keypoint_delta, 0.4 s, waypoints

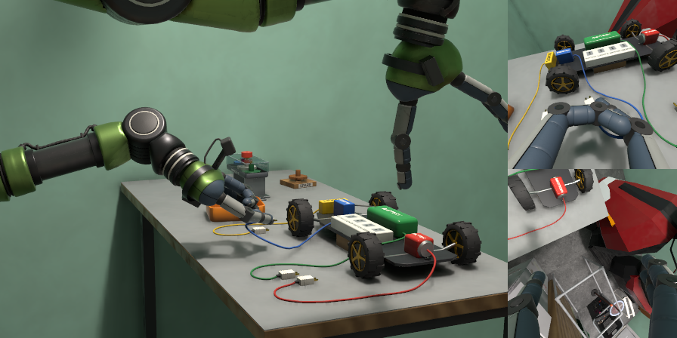R 251 141 864, 44 89 12, 89 -45 3, 126, tips 0 -75 146, 12 74 147, -12 74 147. L 14 296 1158, 83 51 23, 13 22 -97, 0, tips 0 12 148, 12 22 98, -12 -12 146. Camera 359, 0 19 98, 100 0 0

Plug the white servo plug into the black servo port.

R500500500 L550419500468542494458554493t500491497i500499500m500516493
